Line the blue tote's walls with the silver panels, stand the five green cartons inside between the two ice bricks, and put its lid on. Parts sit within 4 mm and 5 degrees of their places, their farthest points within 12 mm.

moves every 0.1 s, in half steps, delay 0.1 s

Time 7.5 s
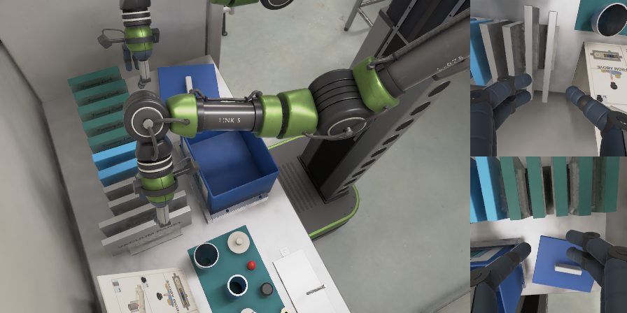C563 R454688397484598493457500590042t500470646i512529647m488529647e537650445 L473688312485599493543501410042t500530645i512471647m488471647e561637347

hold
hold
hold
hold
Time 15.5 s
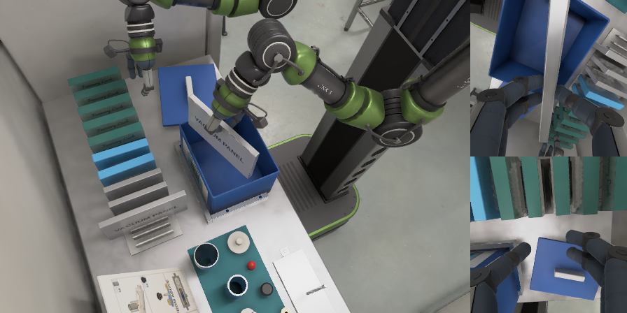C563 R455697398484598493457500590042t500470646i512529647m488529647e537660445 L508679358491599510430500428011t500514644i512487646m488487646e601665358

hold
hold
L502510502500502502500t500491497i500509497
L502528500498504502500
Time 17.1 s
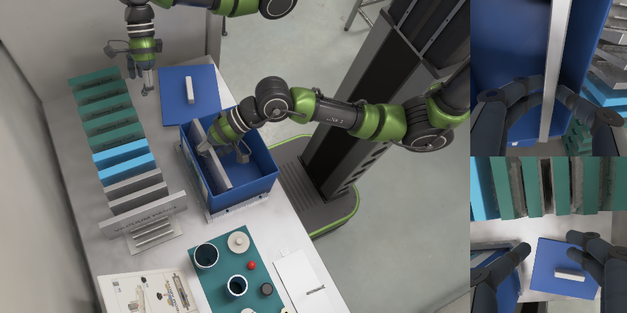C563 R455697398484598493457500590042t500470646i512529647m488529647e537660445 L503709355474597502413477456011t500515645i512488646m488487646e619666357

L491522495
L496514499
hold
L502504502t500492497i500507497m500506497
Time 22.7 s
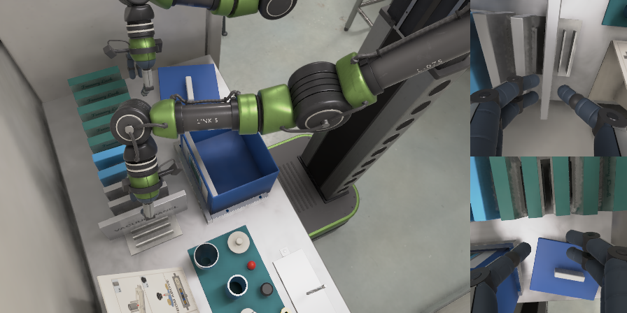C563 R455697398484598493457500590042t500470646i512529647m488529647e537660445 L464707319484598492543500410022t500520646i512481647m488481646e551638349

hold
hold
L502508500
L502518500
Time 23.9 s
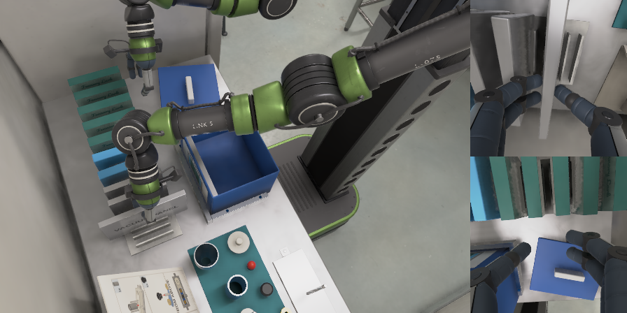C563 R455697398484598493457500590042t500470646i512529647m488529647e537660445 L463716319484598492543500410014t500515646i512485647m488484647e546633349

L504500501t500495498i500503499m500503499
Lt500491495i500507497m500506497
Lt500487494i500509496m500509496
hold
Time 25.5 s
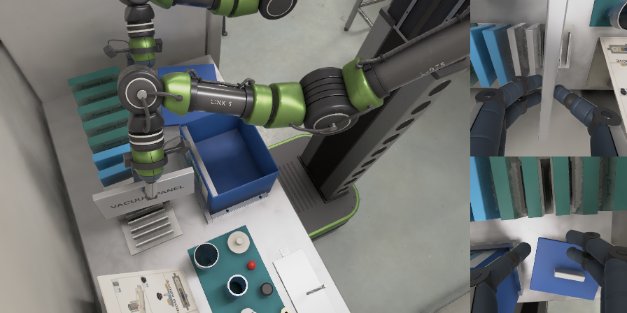C563 R455697398484598493457500590042t500470646i512529647m488529647e537660445 L468683323484598494534500406010t500513645i512486647m488486646e556643351

L565462548502540500500
L572484553502544500500
L576498554500546500500
L576502556500546500500
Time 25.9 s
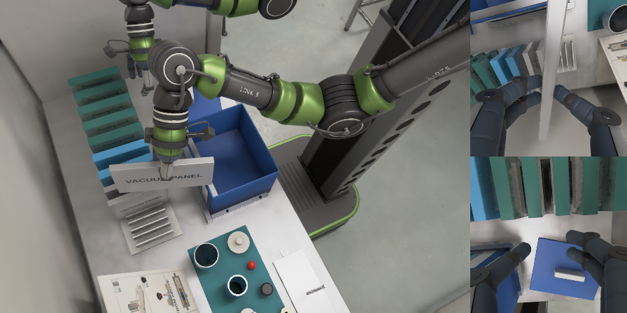C563 R455697398484598493457500590042t500470646i512529647m488529647e537660445 L479677332483598498511500401010t500513645i512486647m488486646e566651354

L574504556500546500500
L574504554500546498500
L574504554500548498500
L574502554500548500500
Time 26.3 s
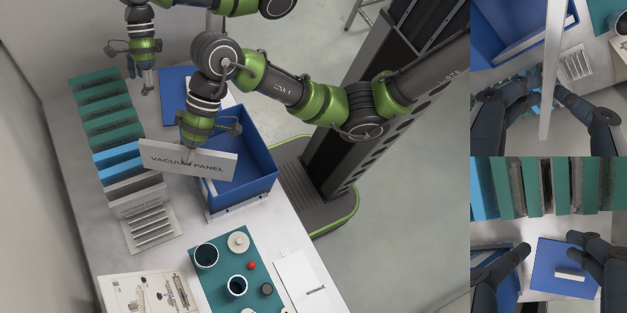C563 R455697398484598493457500590042t500470646i512529647m488529647e537660445 L489677340483598502487500401010t500513645i512486647m488486646e580658357

L574502556502546500500
L574502556502546500500
L574502556502546500500
L574504554500546500500
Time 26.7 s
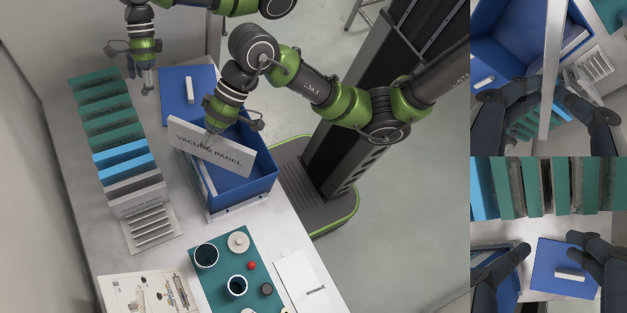C563 R455697398484598493457500590042t500470646i512529647m488529647e537660445 L503678351485599507458500409010t500513645i512486647m488486646e594663358

L572502553500544500500
L567502549502542500500
L554502539502534500500
L540502529502524500500
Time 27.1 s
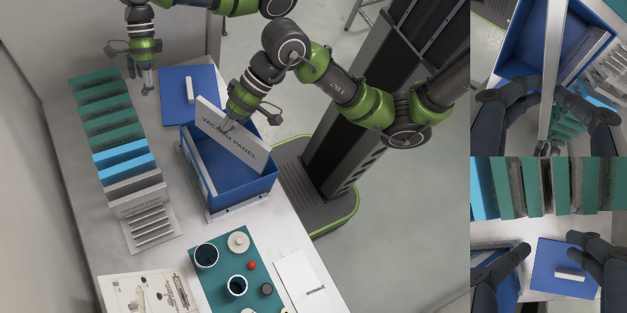C563 R455697398484598493457500590042t500470646i512529647m488529647e537660445 L515679360487598511436500423010t500513645i512486647m488486646e607666358

L522500515500514500500
hold
L504498501t500489496i500510496m500509497
hold
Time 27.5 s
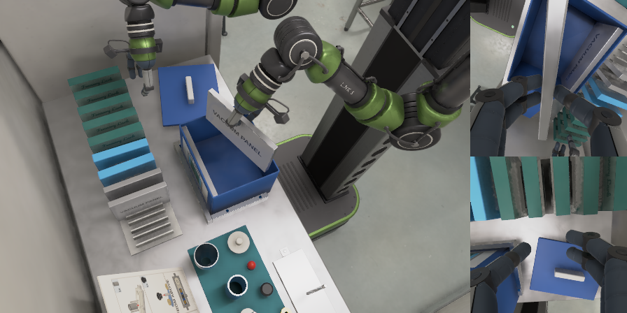C563 R455697398484598493457500590042t500470646i512529647m488529647e537660445 L518679363488599512430500429010t500513645i512486647m488486646e612666358

hold
L504512501502502498500
L504530501503504494500
L504556501507508489500
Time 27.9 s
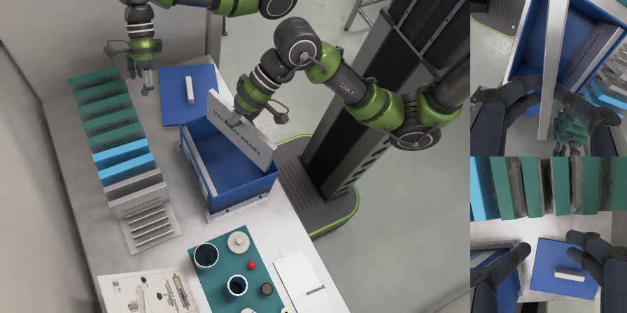C563 R455697398484598493457500590042t500470646i512529647m488529647e537660445 L518680363488599513430501429010t500513645i512486646m488486646e612666358

L504574501510512485500
L506578501512518482500
L510572503513522480500
L513564504515526480500
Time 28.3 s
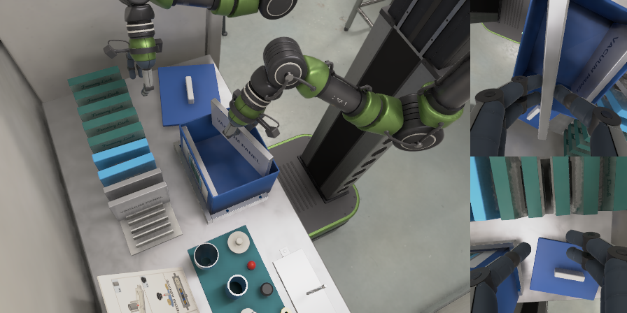C563 R455697398484598493457500590042t500470646i512529647m488529647e537660445 L519692363499598519425512435010t500513645i512486646m488486646e613666357

L513560504516526482500
L513560504516526482500
L511558505514526482500
L511552505512522484500
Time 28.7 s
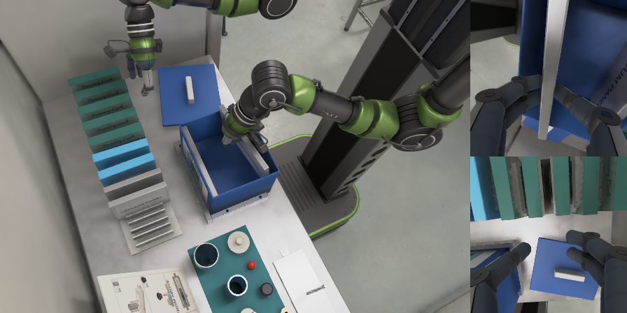C563 R455697398484598493457500590042t500470646i512529647m488529647e537660445 L521703364514595527418526449010t500513645i512486646m488486646e612666357

L511544505510518486500
L515538506507512491500
L515532506
L513524506
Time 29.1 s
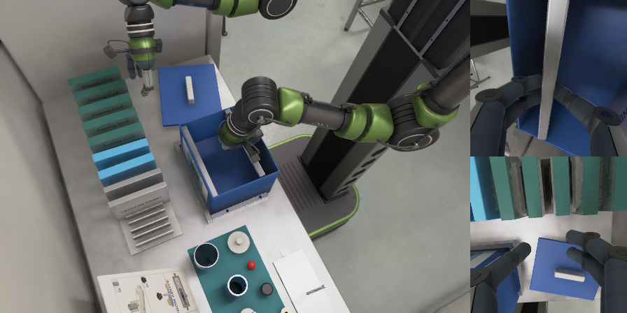C563 R455697398484598493457500590042t500470646i512529647m488529647e537660445 L523711365524592530416535459010t500513645i512486646m488486646e610666357

L508516503
hold
L502504500t500492497i500508497m500507497
L502502500t500497499i500503499m500503499
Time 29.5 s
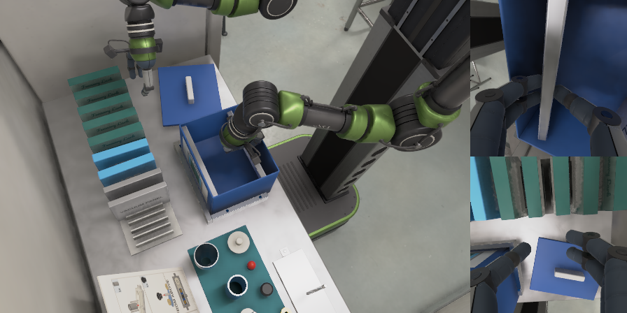C563 R455697398484598493457500590042t500470646i512529647m488529647e537660445 L524714365524592530416535460010t500513645i512486646m488485646e611666357

Lt500501500i500499500m500499500
Lt500502500i500498500m500498500
Lt500503500i500497500m500497500
hold
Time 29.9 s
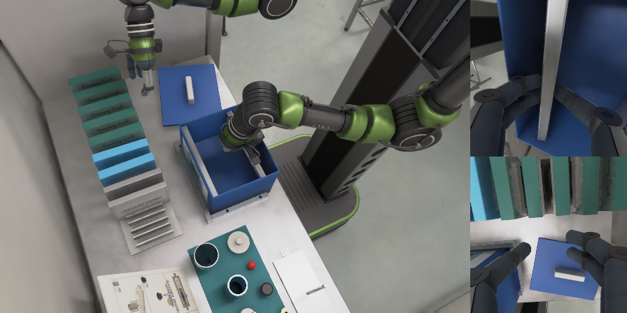C563 R455697398484598493457500590042t500470646i512529647m488529647e537660445 L524714365524592530416535460014t500515645i512484647m488484647e611666357

Lt500502500
Li500500499m500501500
Li500501500m500501500
L502496502501500496500
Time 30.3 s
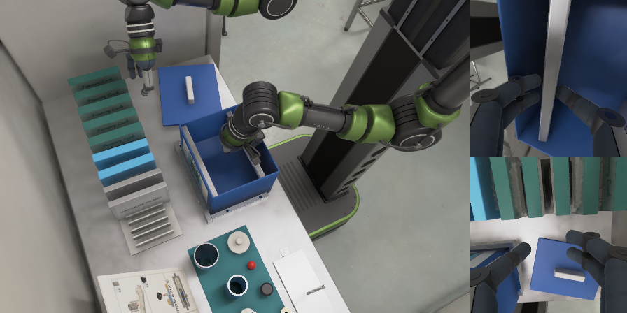C563 R455697398484598493457500590042t500470646i512529647m488529647e537660445 L524714365524592530416535460018t500517645i512483646m488482647e612666357

L504492501505500491500
L504488501509500481500
L506484499514500472500
L504482499516500468500
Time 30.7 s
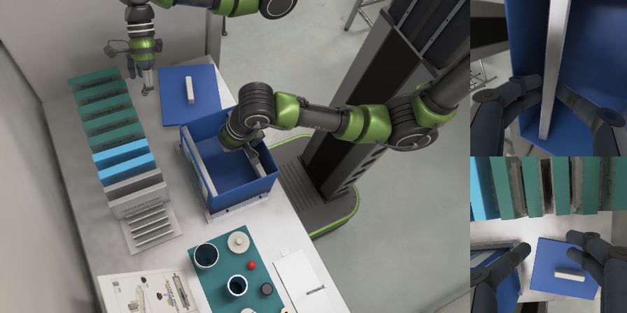C563 R455697398484598493457500590042t500470646i512529647m488529647e537660445 L525713366531589533418542461017t500517645i512483647m488483646e609666357

L506480501515500466500t500501500
L511482505514500470500
L517486506513500474500i500499500
L525490509510500483500
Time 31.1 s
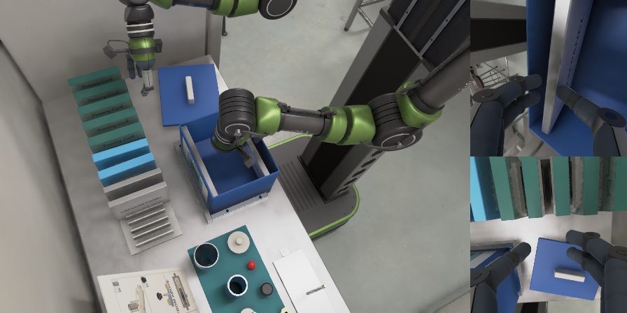C563 R455697398484598493457500590042t500470646i512529647m488529647e537660445 L526710366547579540428560465018t500518645i512483647m488483646e600664356

L530494512507500489500
L523496509
hold
Lt500501500
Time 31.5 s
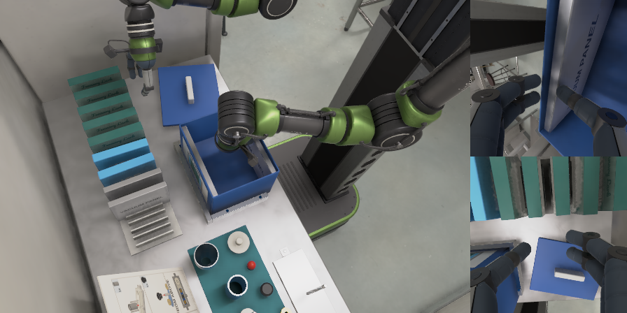C563 R455697398484598493457500590042t500470646i512529647m488529647e537660445 L530709368551574543432566468019t500518645i512482647m488483646e599664356

hold
hold
hold
R504500485t500505500i500495500m500495500 L502484502
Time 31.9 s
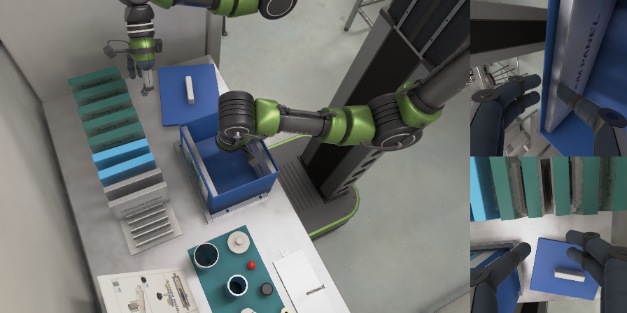C563 R455697398484598493457500590042t500470646i512529647m488529647e537660445 L530709368552574543432566468019t500519645i512482647m488483646e599664356

R506502467 L504466499
R506506439t500506500i500495500m500495500 L505440493500498502500
R508510414t500506500i500495500m500495500 L510426483501494504500t500504500i500496500m500495500
R509512390502500498500t500505500i500495500m500495500 L519430463503486510500t500512500i500487500m500487500
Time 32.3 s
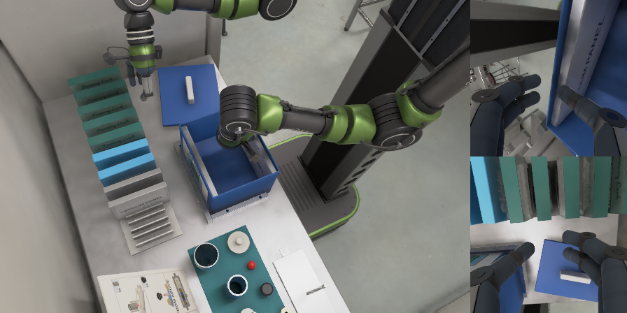C563 R455698392484598493456500590032t500475646i512524647m488524647e536659444 L530703367551574544432566467020t500519645i512482647m488483646e599664356

R510514378t500503499i500498499m500498499 L529446444506478515500t500520500i500480500m500479500
R511514371t500508497i500493498m500493498 L536464426509470521500t500524500i500476500m500476500
R512514369t500503499i500498499m500498499 L539472418509468523500m500482500
R513514371500500498500t500506498i500495499m500495499 L543474413509466525500
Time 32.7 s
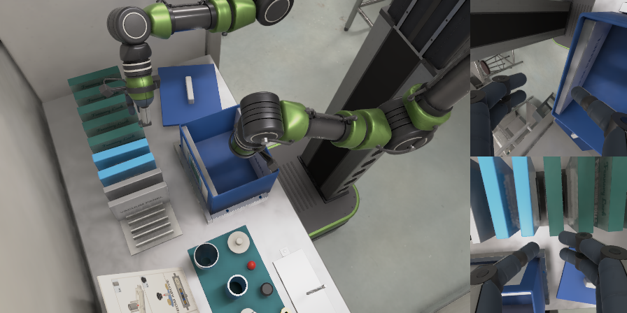C563 R456701371485599494457499590020t500482644i512519646m488519646e532656435 L534694358537577552431561461061t500540646i512462647m488462647e605665354

R511514371t500508498i500494499m500494499 L543476413509466525500
R511514371t500499501i500501501m500501501 L543476413509464525500
R509514374t500494502 L541478416507464525500
R510514380500502498500 L541478416507464525500i500499500
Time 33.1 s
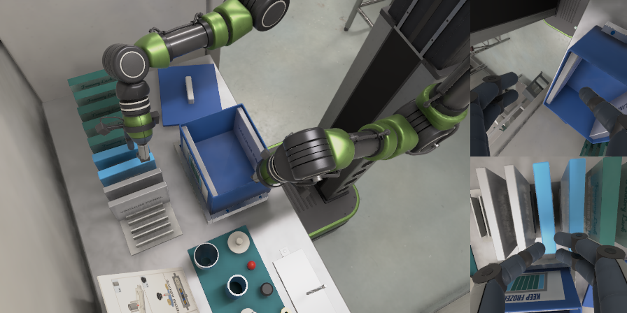C563 R458703352487599494457499590010t500487643i512515645m488515645e527649424 L540690345517577561431554451074t500546646i512455647m488455647e616666356

R509512390 L543478415507464525500
R508508412 L543476415510466527500
R507504436 L543476415510466527500
R506502467 L541478418509466525500
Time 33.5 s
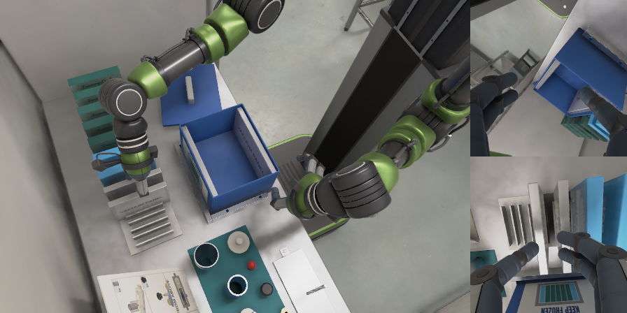C563 R459706332488599495457499590022t500480645i512519646m488519646e521638410 L546687330492575566436547439075t500546646i512455647m488455647e621666360

L541478418507464525500
L541478418507464525500
R500496502 L542478420507464525500
L540480422507466525500
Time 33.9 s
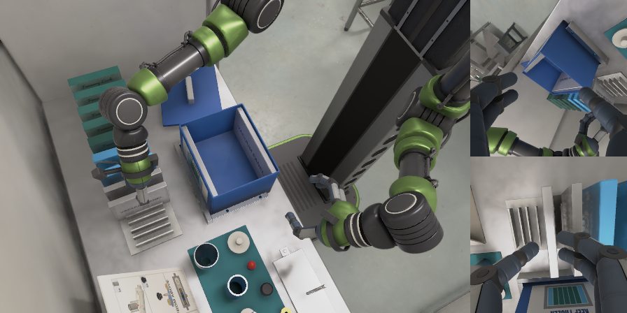C563 R460707328488599495457500590022t500480645i512519646m488519646e520635407 L553682314464567565444540428075t500546646i512455647m488455647e621666363

L537480428507470523500
L528484442506476517500
L521488459504482512500
L511492478503490508500
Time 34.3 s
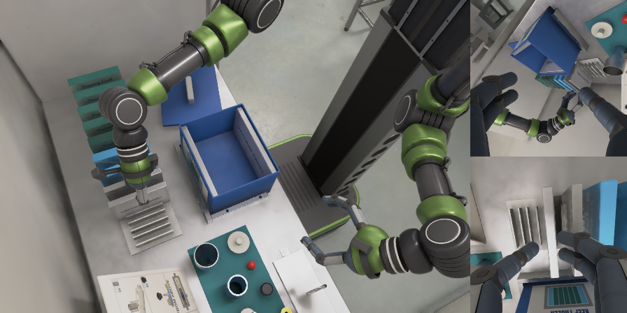C563 R460706328487599494457500590022t500480645i512519646m488519646e520635407 L558679303446559561451537421075t500546646i512455647m488455647e619666362

L507496493
hold
hold
hold
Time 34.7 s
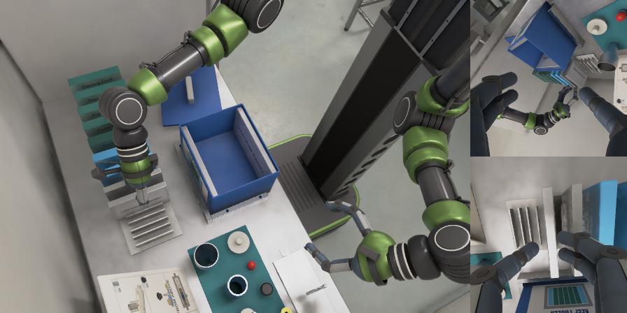C563 R460706328487599494457500590022t500480645i512519646m488519646e520635407 L559679300442556559453536419075t500546646i512455647m488455647e619666362

hold
L501498504
R501498504 L499498506
hold
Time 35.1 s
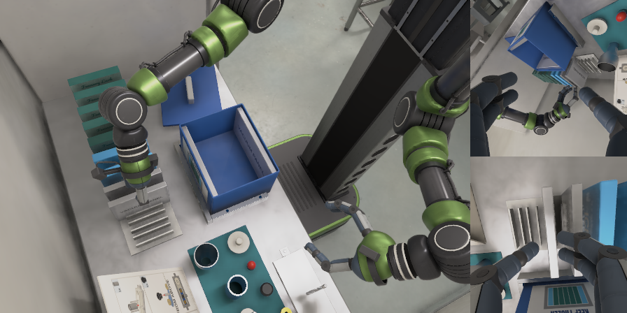C563 R460706328487599494457500590022t500480645i512519646m488519646e520635407 L559679300442556559453536419075t500546646i512455647m488455647e619666362

hold
R501498504
R501498504
hold
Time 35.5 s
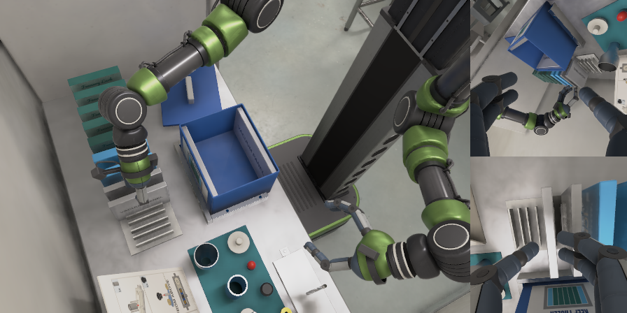C563 R459706328487599494457500590022t500480645i512519646m488519646e520635407 L559679300442556559453536419075t500546646i512455647m488455647e619666362

L500500502
R501502504
R501512504
R501524506
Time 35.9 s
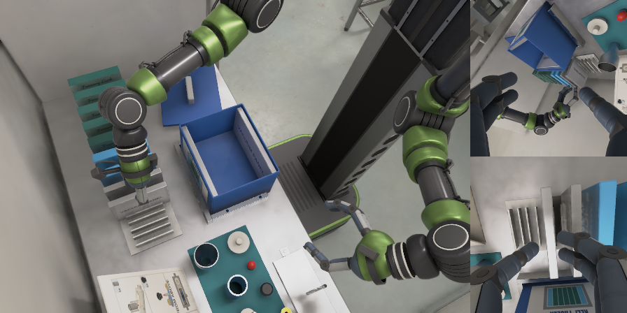C563 R459707328487599494457500590022t500480645i512519646m488519646e520635407 L559679300442556559453536419075t500546646i512455647m488455647e619666362

R501538506
R501542506
R501538504
R501526504498500500500t500504500i500496500m500496500
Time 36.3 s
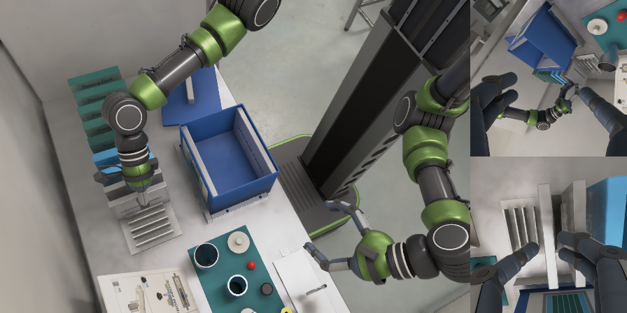C563 R459713328488599495457500590022t500480645i512519646m488519646e518632406 L559679300442556559453536419075t500546646i512455647m488455647e619666362

R501516506
R499508506t500504500i500496500m500496500
R501502506t500504500i500496500m500496500
Rt500504500i500496500m500496500 L501498504
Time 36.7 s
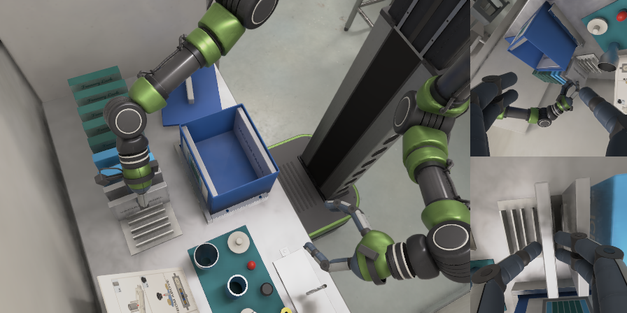C563 R459716328487599494457500590014t500483645i512515646m488515646e516630404 L559679300442556559453536419075t500546646i512455647m488455647e619666362

Rt500499500i500496500m500501500
Rt500502500i500499500m500499500
Rt500506497i500496498m500496498
Rt500512495i500494497m500492497
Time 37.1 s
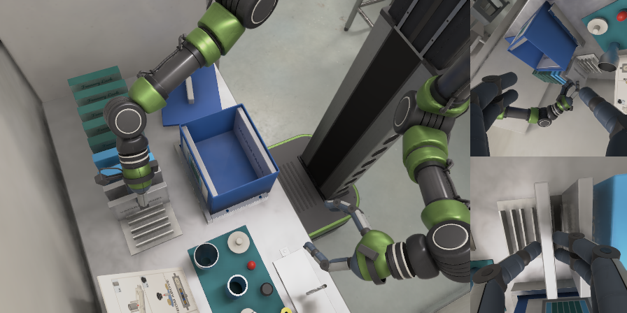C563 R459716329487599494457500590013t500484646i512513647m488514646e516630404 L559679300442556559453536419075t500546646i512455647m488455647e619666362

R503498504t500512495i500492497m500492497
R503488504i500492497
R503470504t500510496
R505444503m500492497
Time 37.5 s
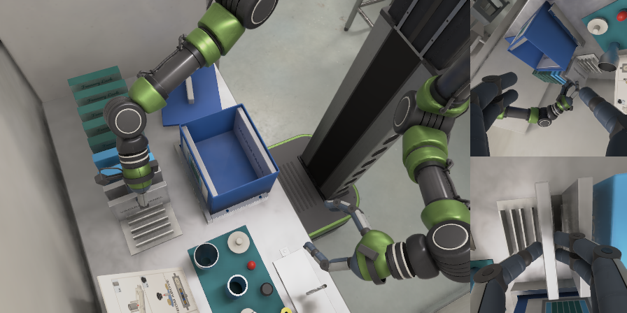C563 R459716329488599494457500590010t500486644i512513646m488513646e516630405 L559679300442556559453536419075t500546646i512455647m488455647e619666362

R509414505500498500500
R521392509500496500500
R538376515500494500500
R555374521500492500500
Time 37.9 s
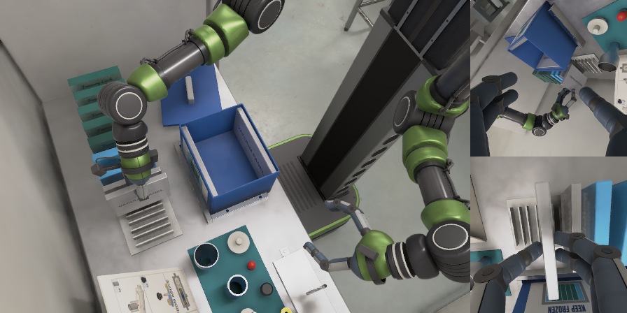C563 R460702329488599494456500590010t500486644i512513646m488513646e521637408 L559679300442556559453536419075t500546646i512455647m488455647e619666362

R568376525500490500500
R583394529502486500500
R603420532502482500500
R620450538502480500500
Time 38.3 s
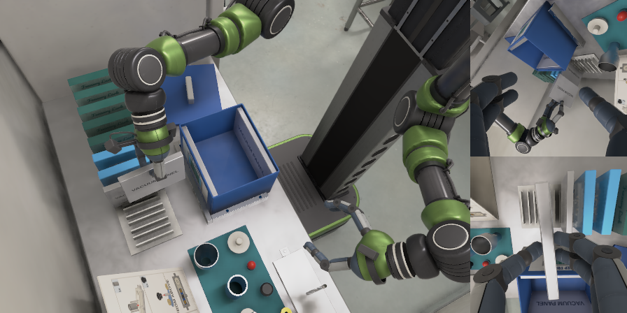C563 R472682333487599493450500587010t500486644i512513646m488513646e528645413 L559679300442556559453536419075t500546646i512455647m488455647e619666362

R631476543500478500500
R635492544500478498500
R637502544502476498500
R635504542502478498500
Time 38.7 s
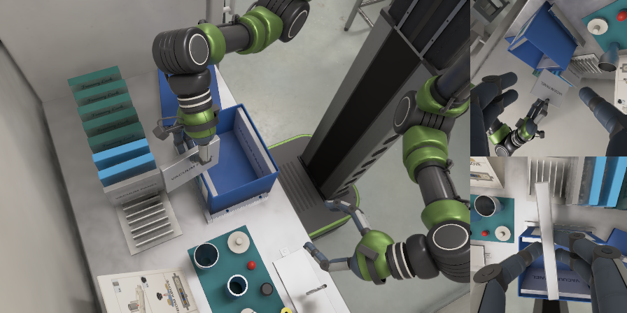C563 R493678340488599491440500580010t500486644i512513646m488513646e539653420 L559679300442556559453536419075t500546646i512455647m488455647e619666362

R631504541502478500500
R612504535500480500500
R587502529500484500500
R557502518
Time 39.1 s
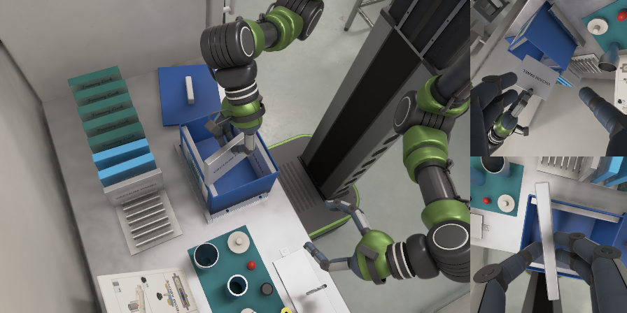C563 R514679346489599491431499572010t500486644i512513646m488513646e551660428 L559679300442556559453536419075t500546646i512455647m488455647e619666362

R530500510
hold
hold
hold
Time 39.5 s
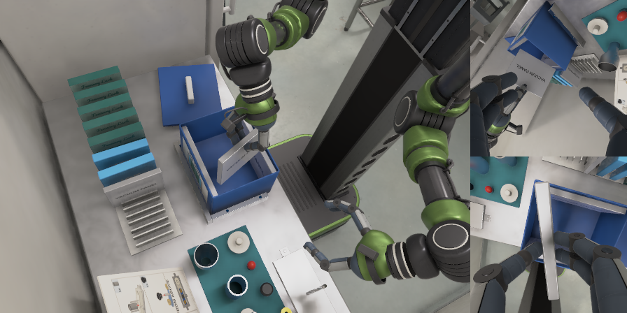C563 R519679347489599490429499570010t500486644i512513646m488513646e554661431 L559679300442556559453536419075t500546646i512455647m488455647e619666362

R503498504
hold
hold
hold
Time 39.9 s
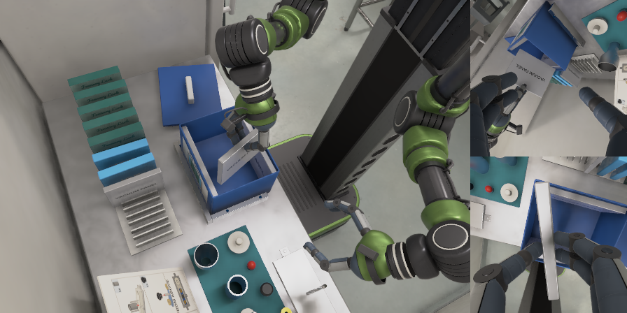C563 R519679347490599490429499570010t500486644i512513646m488513646e554661431 L559679300442556559453536419075t500546646i512455647m488455647e619666362

hold
R500512502498500498500
R500528500496502499500
R502554500491506495500
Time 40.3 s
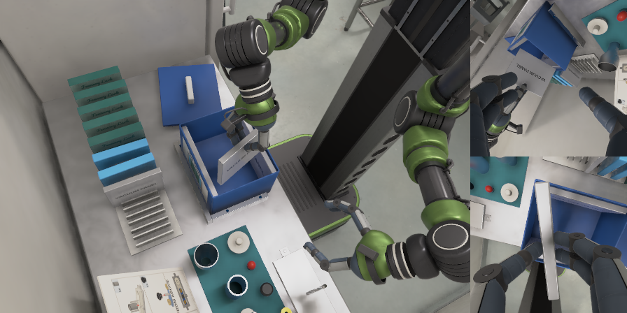C563 R519679347490599490429500570010t500486644i512513646m488513646e554661431 L559679300442556559453536419075t500546646i512455647m488455647e619666362

R502572500489512493500
R502578500485518492500
R500574502485524490500
R502566502482526488500t500509497i500491497
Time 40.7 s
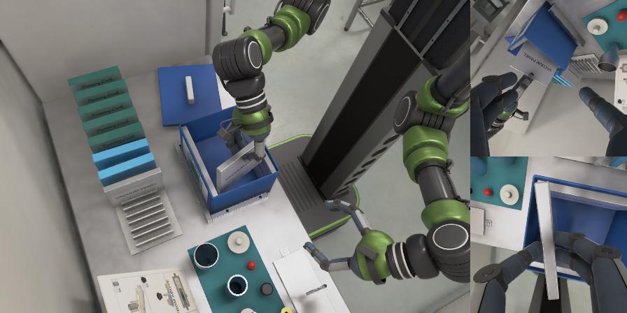C563 R520692346493599484434507575010t500486644i512513646m488513646e557663437 L559679300442556559453536419075t500546646i512455647m488455647e619666362

R502562500482528488500
R502562500482528488500
R502560500484528488500
R502552500486524490500
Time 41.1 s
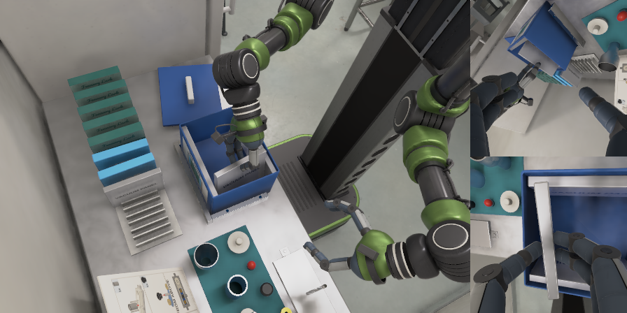C563 R520703346497597476448519583010t500486645i512513646m488513646e561665444 L559679300442556559453536419075t500546646i512455647m488455647e619666362

R504544499489518491500
R505536495
R507530493496506499500
R507522493
